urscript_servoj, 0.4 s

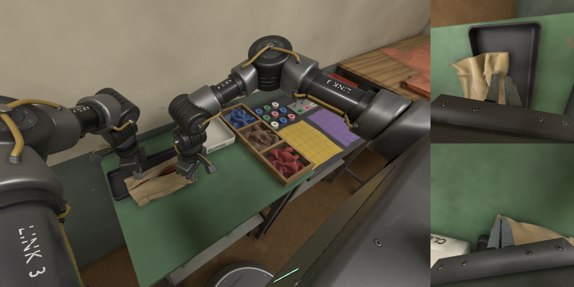R joints 95 -2 -113 89 -67 5 156, 494 -10 25, 0 -1 -100, -40 91 -1, 2. L joints 99 8 -126 73 -59 19 45, 608 141 39, 0 0 -100, 93 -38 0, 12. Torso joints 755. Base. Camera 161 175 615, 52 -43 -74, -60 -80 5
servoj([1.6549, -0.0271, -1.9774, 1.5480, -1.1707, 0.0890, 2.7313]) # right
rq_move(251) # right
servoj([1.7356, 0.1393, -2.1975, 1.2720, -1.0321, 0.3282, 0.7822]) # left
rq_move(228) # left
set_torso([0.755])
set_base([0.000, 0.000, 0.0000])

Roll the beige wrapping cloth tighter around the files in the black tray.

servoj([1.6621, -0.0252, -1.9779, 1.5697, -1.1682, 0.0873, 2.6936]) # right
rq_move(205) # right
servoj([1.7467, 0.1538, -2.1846, 1.2950, -1.0352, 0.3183, 0.8005]) # left
rq_move(211) # left
